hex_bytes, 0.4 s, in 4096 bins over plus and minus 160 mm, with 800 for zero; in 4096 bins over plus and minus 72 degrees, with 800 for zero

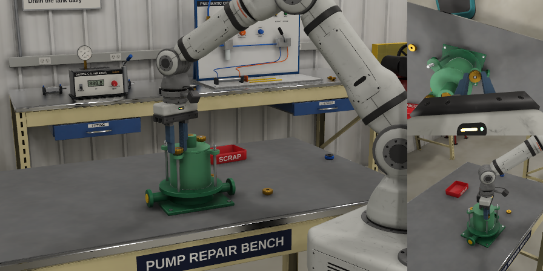R -77 370 1450, 1 100 0, -77 1 -64, 28. Camera 544, -1 23 97, 100 2 0

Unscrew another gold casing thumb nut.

7FE7FE8047FC7FE89A9B8
